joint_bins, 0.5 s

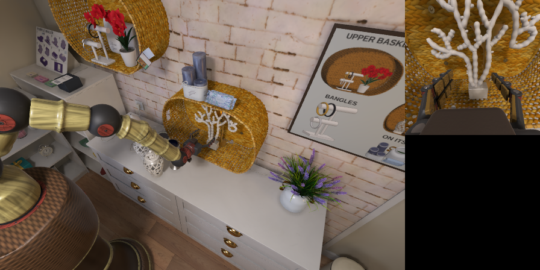R joints 34 48 61 42 -41 -51 19, 803 -355 288, 96 -4 -26, -5 -100 0, 98. Torso joints 534. Base. Camera 65 -723 1113, 63 33 -70, 47 -88 0

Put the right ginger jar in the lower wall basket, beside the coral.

112 67 178 179 176 102 91 255 128 128 128 128
